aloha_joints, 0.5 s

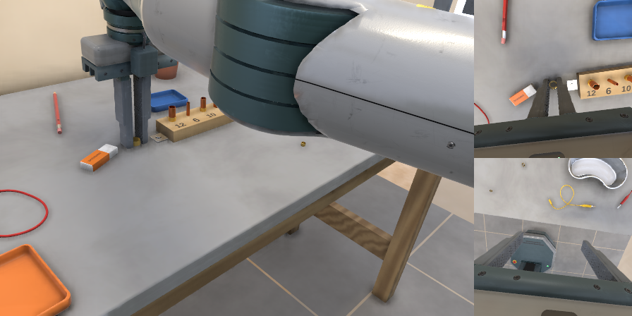R joints 115 35 -89 99 113 -102 67, 567 -170 1070, 0 0 -100, 0 -100 0, 128. L joints 94 23 -93 41 92 -89 18, 825 307 863, 5 0 -100, 0 -100 0, 16. Torso joints 574. Camera 303 601 1194, 59 -61 -52, -68 -73 8
[1.633, 0.404, -1.618, 0.714, 1.606, -1.547, 0.307, 0.12, 2.012, 0.610, -1.545, 1.726, 1.974, -1.783, 1.164, 1.00, 0.574]

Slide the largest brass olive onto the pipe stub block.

[1.687, 0.374, -1.598, 0.693, 1.609, -1.612, 0.316, 0.00, 2.012, 0.611, -1.545, 1.726, 1.974, -1.783, 1.164, 1.00, 0.574]
